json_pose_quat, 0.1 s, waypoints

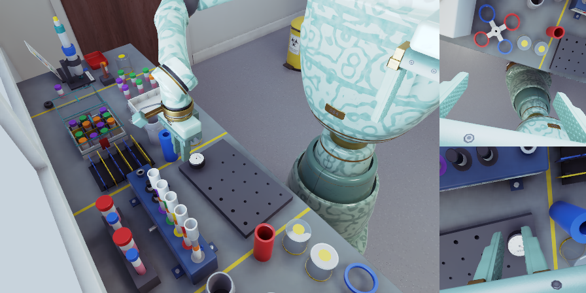R 536 -165 107, 8 -1 -100, -1 -100 1, 24. L 445 258 410, 0 0 -100, 0 -100 0, 110. Base. Camera 768 296 657, -41 -55 -73, -77 64 -4
{"right": {"position": [0.536, -0.165, 0.107], "rotation": [0.006, 0.999, -0.007, 0.039], "gripper": 0.024}, "left": {"position": [0.445, 0.258, 0.410], "rotation": [0.000, 1.000, 0.000, 0.000], "gripper": 0.110}, "base": [0.000, 0.000, 0.000]}

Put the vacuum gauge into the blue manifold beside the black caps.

{"right": {"position": [0.501, -0.168, 0.099], "rotation": [0.003, 1.000, 0.023, 0.001]}, "left": {"position": [0.444, 0.257, 0.410]}}
